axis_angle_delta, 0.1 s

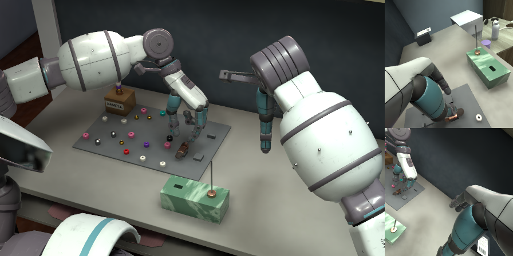R 590 -403 306, 0 0 -100, 100 0 0, 119, tips 21 -14 152, 30 130 154, 6 130 155. L 768 -150 99, -19 10 -98, 12 99 7, 13, tips 21 -35 154, 23 -82 155, 9 -54 93. Base. Camera -407 -519 1071, 76 22 -61, 26 -96 -3

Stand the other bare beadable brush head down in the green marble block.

right position: 0.0 0.0 0.0; rotation: 0.97 -0.07 0.24 0.1; thumb: 0.0 0.0 0.0; index: 0.0 0.0 0.0
left position: 3.4 0.5 -1.6; rotation: 0.21 0.98 0.00 5.5; gripper: 1.3; thumb: 0.0 0.0 0.0; index: 0.0 0.0 0.0; middle: 0.0 0.0 0.0
